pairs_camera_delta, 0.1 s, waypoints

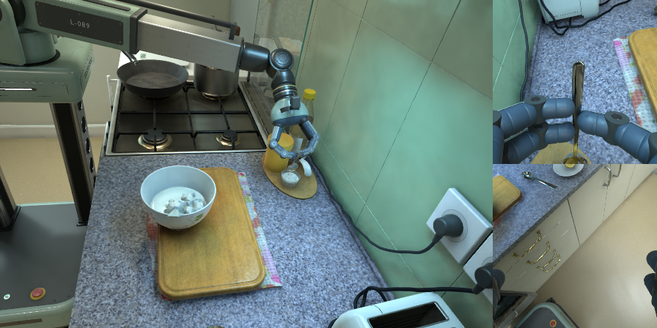R -621 -70 377, 46 83 32, -52 54 -66, 126, tips 0 -75 146, 12 74 147, -12 74 147. L 122 -12 806, 16 97 -19, -99 15 -7, 1, tips 0 11 129, 12 -8 130, -12 -7 131. Camera 600, 12 -79 -61

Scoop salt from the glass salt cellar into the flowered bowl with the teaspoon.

R: position x=+0 y=+0 z=+0 | L: position x=+0 y=+5 z=+18 rotation rx=-5.1 ry=+1.0 rz=-1.0 grip=-1 thumb thumb_x=+0 thumb_y=-1 thumb_z=-1 index index_x=+0 index_y=+2 index_z=-1 middle middle_x=+0 middle_y=+2 middle_z=-1
